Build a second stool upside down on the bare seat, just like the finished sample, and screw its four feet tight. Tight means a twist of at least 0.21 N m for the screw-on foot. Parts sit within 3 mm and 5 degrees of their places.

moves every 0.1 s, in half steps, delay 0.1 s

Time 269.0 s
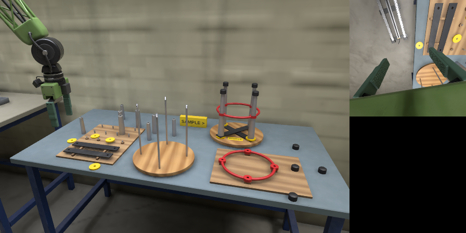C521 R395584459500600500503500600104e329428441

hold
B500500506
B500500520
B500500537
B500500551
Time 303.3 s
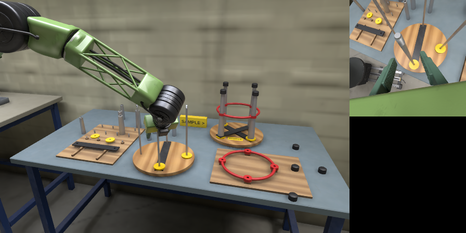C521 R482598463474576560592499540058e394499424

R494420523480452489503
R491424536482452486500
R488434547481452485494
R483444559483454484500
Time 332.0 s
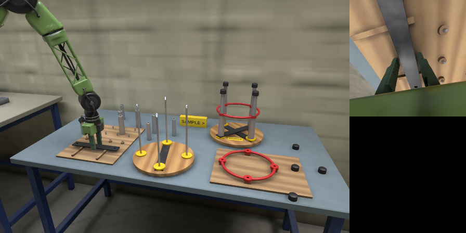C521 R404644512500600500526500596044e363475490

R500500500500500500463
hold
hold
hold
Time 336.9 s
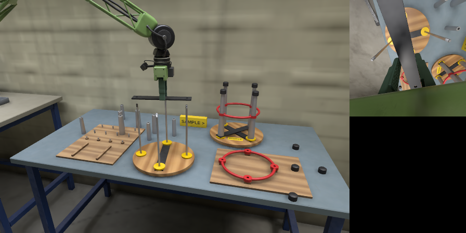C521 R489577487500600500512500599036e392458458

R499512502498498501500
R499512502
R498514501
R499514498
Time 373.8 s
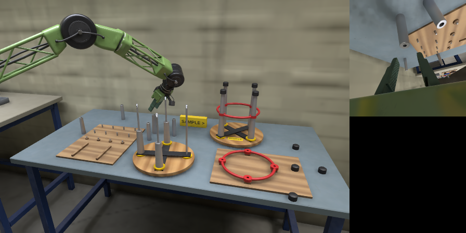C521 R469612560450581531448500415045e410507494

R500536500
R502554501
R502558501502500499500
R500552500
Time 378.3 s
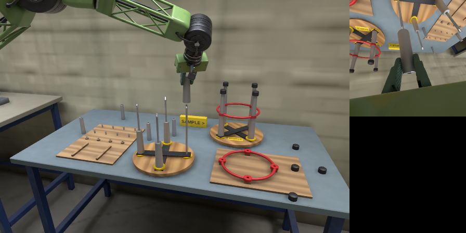C521 R512560488487581557403501477027e410477438

R500516500
R500516500
R500518500
R500524500
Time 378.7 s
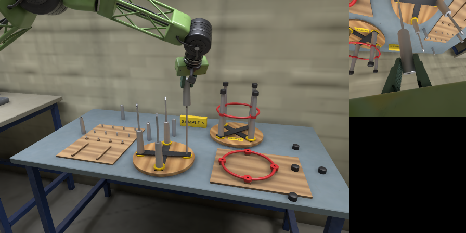C521 R512563488487581557403501477027e411478438

R500534500
R500548500
R500568500
R500584500
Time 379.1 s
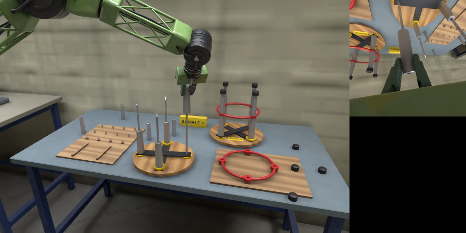C521 R512575488487581557403500477027e414482439

R500590500
R500592500
R500590500499502498500
R500592500
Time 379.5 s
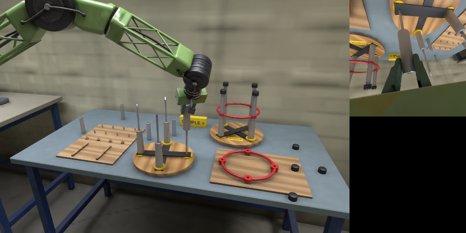C521 R512593488487581557403501477027e418489439

R500588500
R500588500
R499574498
R499558498
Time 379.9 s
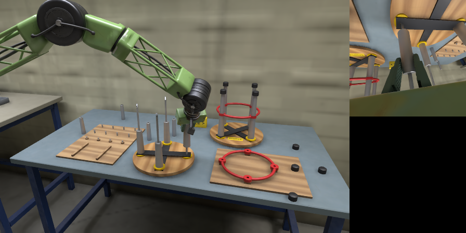C521 R512615488488581557403501477027e424501440

R500538500
R500524500
R500510500
hold
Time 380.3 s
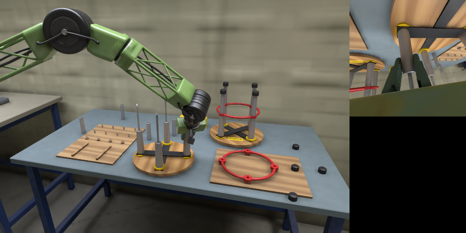C521 R512621488488581557403501477027e425505440

hold
R500500500500500500514
R500500500500500500508
hold
hold
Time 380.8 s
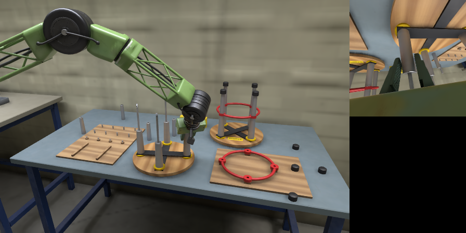C521 R512621488488581557403501478036e425505440

R503498489
R512492470
R535498455500502500500
R564514455500506500500
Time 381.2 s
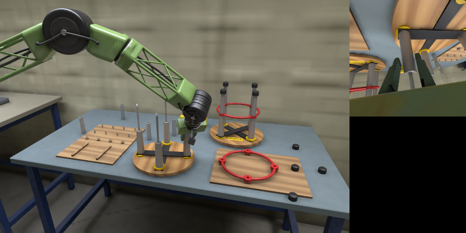C521 R513620485488581557403501477035e426505438

R584532468501518502513
R593540484501538502500
R596540494500550500500
R597536498500552500500
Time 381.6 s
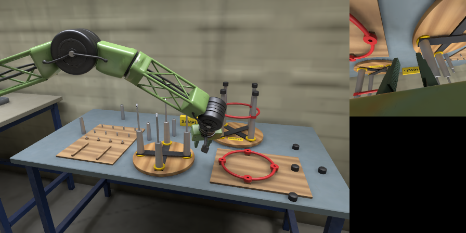C521 R533626478498581558400500497049e433523433

R586528497502544499500
R567516494501530498500
R543506492499516498500
hold
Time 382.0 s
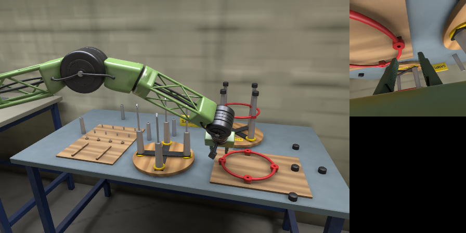C521 R549631477513581557403499523048e435533433

R504502501
hold
hold
R502520499500502500500
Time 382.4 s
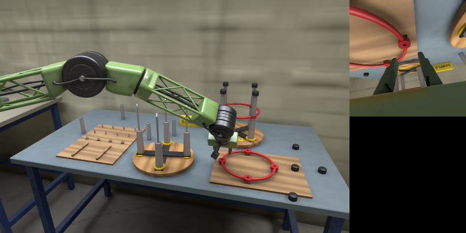C521 R551632477515581557403500526048e436535433

R502538499
R502546501500502500500
R501538502501502498500
R500530500
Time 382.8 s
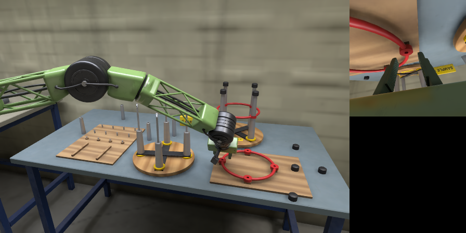C521 R552638477516581557404500527048e437539433

R499520498500500500500
R500508500
hold
hold
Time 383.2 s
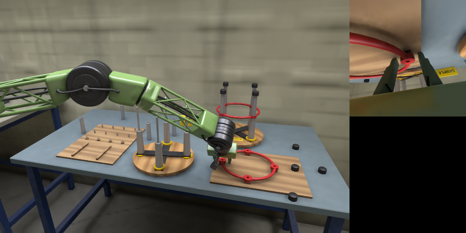C521 R552643477516581557404500527048e437542433

R500500500500500500460
R500500500500500500460
R500500500500500500460
R500500500500500500462
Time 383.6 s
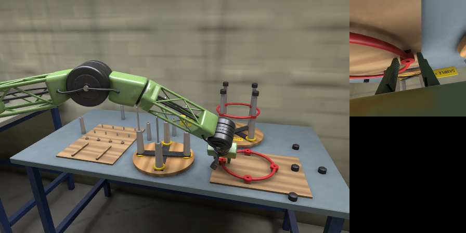C521 R552643477516581557404500527038e437542433

hold
hold
hold
hold
R500482500
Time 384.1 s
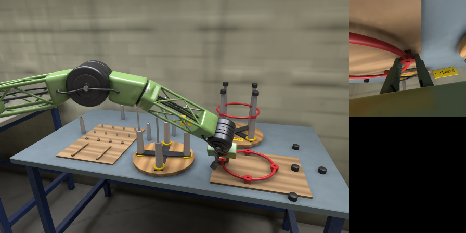C521 R552643477516581557404500527031e437542433

R500458500
R498424499
R494400500
R486386502499496496500
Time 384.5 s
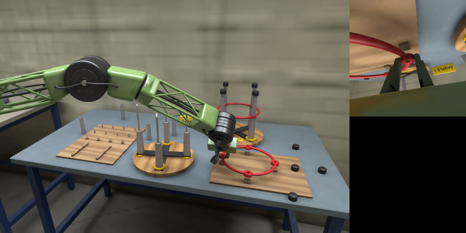C521 R551631477516581557404499528031e435531433

R478384504
R469386507499496498500
R457388508499494498500
R445394511499494498500
